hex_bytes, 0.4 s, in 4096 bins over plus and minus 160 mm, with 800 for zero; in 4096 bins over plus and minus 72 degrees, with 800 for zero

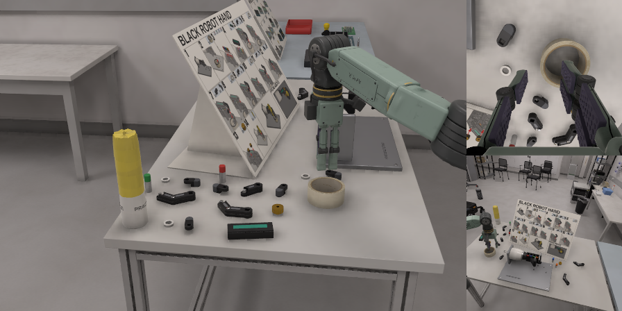R 197 516 1077, 0 100 1, 10 0 -100, 44. Base. Camera 609, -1 43 90, 100 2 0

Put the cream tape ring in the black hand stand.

803808A0E7FD7FA800A13800800800
